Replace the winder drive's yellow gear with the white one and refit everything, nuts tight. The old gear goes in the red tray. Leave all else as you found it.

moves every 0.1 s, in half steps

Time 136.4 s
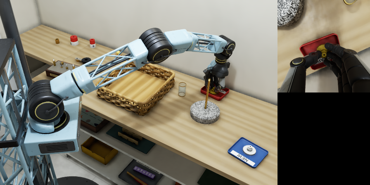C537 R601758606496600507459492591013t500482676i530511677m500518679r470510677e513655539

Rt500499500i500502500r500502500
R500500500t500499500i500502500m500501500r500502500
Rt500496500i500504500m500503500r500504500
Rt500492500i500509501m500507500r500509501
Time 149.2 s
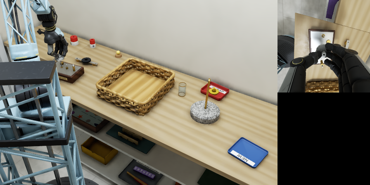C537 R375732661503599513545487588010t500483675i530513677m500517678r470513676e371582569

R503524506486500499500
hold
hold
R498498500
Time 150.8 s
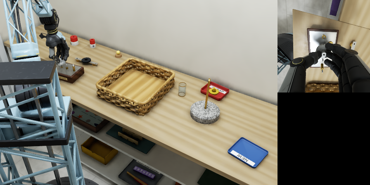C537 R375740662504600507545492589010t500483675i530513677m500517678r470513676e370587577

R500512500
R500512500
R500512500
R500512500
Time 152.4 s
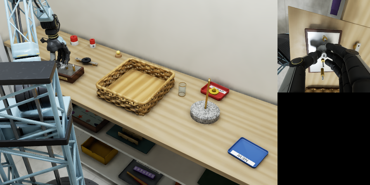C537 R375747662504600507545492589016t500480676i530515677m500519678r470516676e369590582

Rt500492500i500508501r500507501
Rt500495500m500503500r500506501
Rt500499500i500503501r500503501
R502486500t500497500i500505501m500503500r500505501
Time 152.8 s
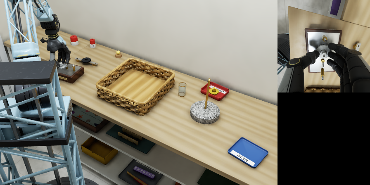C537 R375747662504600507545492589026t500474676i530522678m500523678r470522678e369590582

R502468500t500494500i500508500m500506500r500508500
R502452500t500491500i500511500m500510500r500510500
R502450500t500489500i500512500m500511500r500512500
R513456513502500500500t500488500i500512500m500512500r500512500
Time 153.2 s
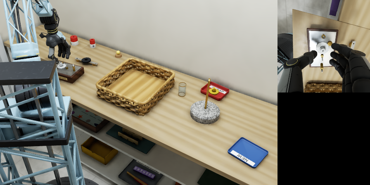C537 R375737663504600507545492589045t500465676i530534678m500534678r470533678e370587577

R530466529504500500500t500487500i500512500m500512500r500512500
R550476545508500501500t500490500i500509500m500509500r500509500
R561484556510500501500
R569490560512500501500
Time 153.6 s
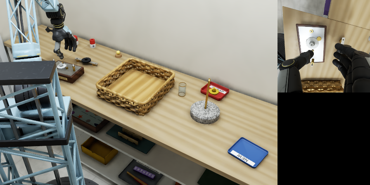C537 R384733670503599512545488589065t500455676i530543678m500543678r470543678e374586577

R571496565512500501500
R570502567506500501500
R568508566498502500500
R565528562490500499500
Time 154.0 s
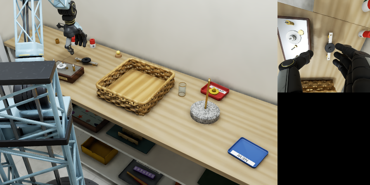C537 R399733685503599514545486588067t500454676i530544678m500544678r470544678e381591585

R559548555484500501500
R546566542484500503500
R531576531486500503500
R517568516492500501500
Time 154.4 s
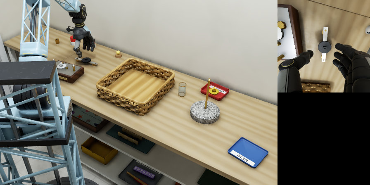C537 R408746693501600503545497589067t500454676i530544678m500544678r470544678e387605600

R505552507
R502530500500500500500
hold
hold
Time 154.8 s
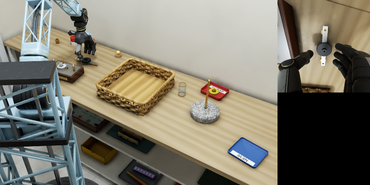C537 R408752693501600502545498589067t500454676i530544678m500544678r470544678e388609605

R498500500
hold
hold
R500506500
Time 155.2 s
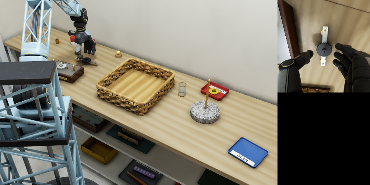C537 R408752693501600502545497589067t500454676i530544678m500544678r470544678e387609605

R500514500
R500522500
R502526500t500502500i500498500m500498500r500498500
R502528500t500505500i500495500m500495500r500495500
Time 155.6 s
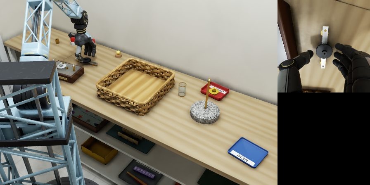C537 R408756693501600502545497589066t500454676i530544678m500544678r470544678e388611606

R500526500t500509500i500491500m500491500r500492500
R498520500t500511500i500489500m500489500r500489500
R500514500t500502500i500499500m500499500r500499500
R500510500t500504500i500499500m500499500r500499500
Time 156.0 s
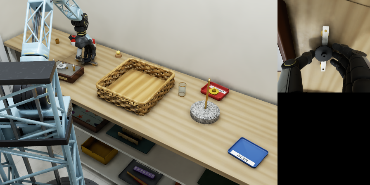C537 R408760694501600503545497589054t500461676i530536678m500538678r470536678e388613608

Rt500505498i500500499m500496499r500500499
Rt500507498i500497499r500497499
Rt500507499i500496500m500493499r500496500
Rt500506499i500497500m500492499r500497500
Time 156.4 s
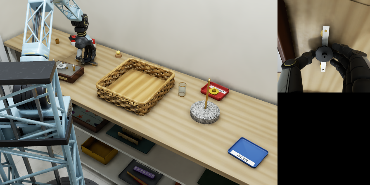C537 R408760694501600502545497589052t500463675i530534678m500539678r470534677e388614609

hold
Rt500506499i500498500m500491499r500498500
R500484500500502500500
R500452498
R495416491500504500500
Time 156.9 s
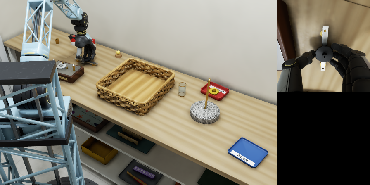C537 R408757693501600502546497589052t500463675i530531678m500539679r470531677e387612607

R486390479500506500500
R470392455500512500500t500507499i500499500m500490498r500499500
R452412429500514500500
R436446406498516500500
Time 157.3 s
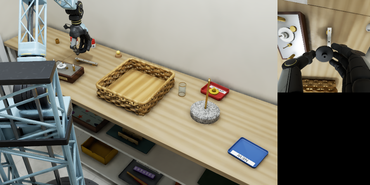C537 R403737685501600503552497585052t500464675i530531678m500539679r470531677e383598593

R429474395498516500500
R429496391498516500500
R433506398498514500500
R447520419498510500500
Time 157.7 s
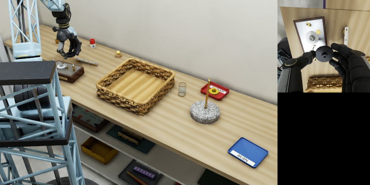C537 R390734667502600503560497580052t500464676i530531678m500539679r470531677e376587578

R464538451
R484540476
R495524493
R498506498
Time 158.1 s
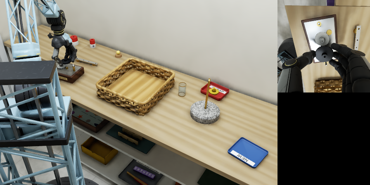C537 R384740658502600502563497578052t500464676i530530678m500539679r470531677e373587577

hold
hold
hold
R500504500
R500510500
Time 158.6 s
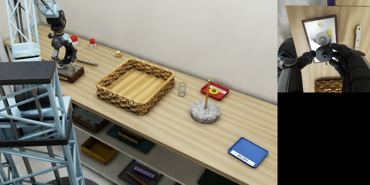C537 R384740657502600502562497578052t500464676i530530678m500539679r470531677e373587577

R500512500
R502512500
R500512500
R500512500
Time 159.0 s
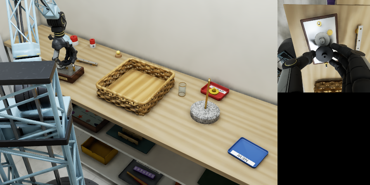C537 R384742657502600502562497578052t500464676i530530678m500539679r470531677e373588579

R500512500
R500510500
R500512500
R500512500
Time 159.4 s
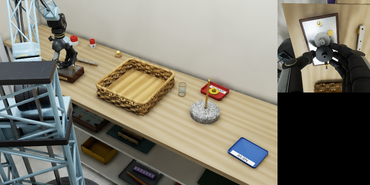C537 R384745657502600502562497578052t500464676i530530678m500539679r470531677e373589581

R500512500
R500512500
R500512500
R500512500t500505500m500492499
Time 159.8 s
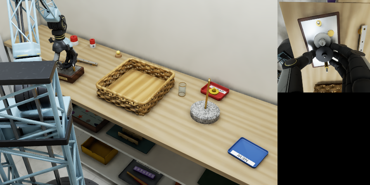C537 R384747657502600502562497578052t500464676i530530678m500539679r470531677e373590582

R500510500t500502500m500497500
R500510500t500499500m500501500
Ri500501500r500501500
R500504500i500502500m500501500r500502500
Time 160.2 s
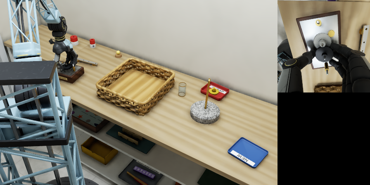C537 R384749657502600502562497578055t500462676i530531678m500540679r470531677e373591583

Rt500499500m500501500
Rt500497500i500504500m500503500r500504500
Rt500492499i500509500m500507499r500509500
Rt500491499i500512500m500507499r500511500
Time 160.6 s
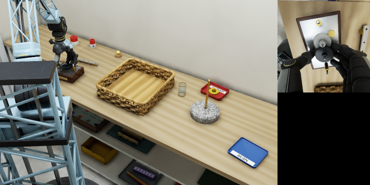C537 R384749657502600502562497578063t500458676i530537678m500544678r470537678e373591584

Rt500493500m500504499r500509500
Rm500501500
R500494500m500498500
R500468500
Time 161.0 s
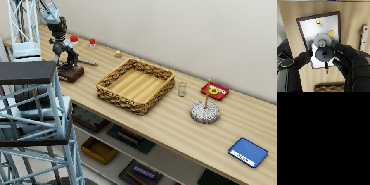C537 R384749657502600502562497578070t500453676i530544678m500546678r470543678e373591583

R502442502t500502500i500498500r500498500
R507428509t500506500i500495500m500495500r500495500
R516436522502500500500t500509500i500491500m500492500r500491500
R536454551506496501500t500512500i500489500m500490500r500489500
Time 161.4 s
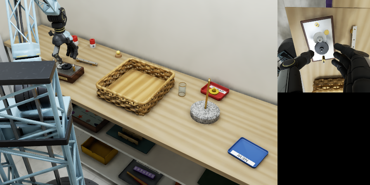C537 R386736660502600503562496578059t500458676i530538678m500541678r470538678e374586576

R553470579512492499500t500512500i500489500m500489500r500489500
R568486598514488497500t500512500i500489500m500488500r500490500
R571498605514484497500t500505500i500496501m500490500r500496501
R569522603506484497500t500505500i500496500m500495500r500496500
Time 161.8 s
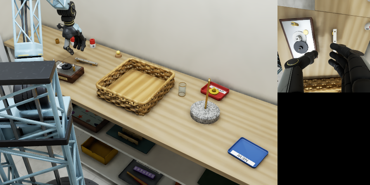C537 R399733680502599512555489583036t500469676i530528678m500528678r470528678e380590583

R564550594496484498500t500501500i500500501m500499500r500500501
R548584575488486499500t500505499i500498499m500499499r500498499
R534602549486488501500t500501500i500498500m500498500r500499500
R520596524490492501500t500502500
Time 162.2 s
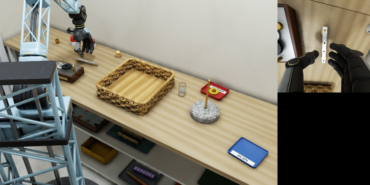C537 R408749693502600503547496588031t500472676i530527678m500527678r470527678e386605601

R507572509t500504499i500497500m500497500r500497500
R502536502t500501500i500499500m500501500r500499500
Rt500499500m500501500
R500502500i500501500m500501500r500501500
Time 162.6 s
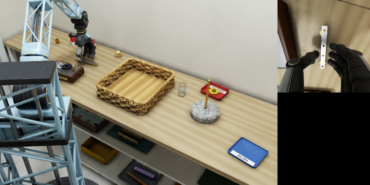C537 R409756694502600503546497589030t500473675i530525678m500526678r470525678e388611607

hold
R498500500
R498504500
R498510500
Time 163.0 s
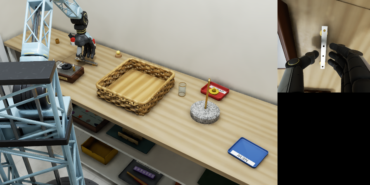C537 R408757694502600503546496589031t500472675i530526678m500526678r470526678e388611607

R500520500t500503500i500496500m500496500r500497500
R500524500t500504500i500495500m500495500r500495500
R500524500
R500520500t500504500i500495500m500495500r500495500
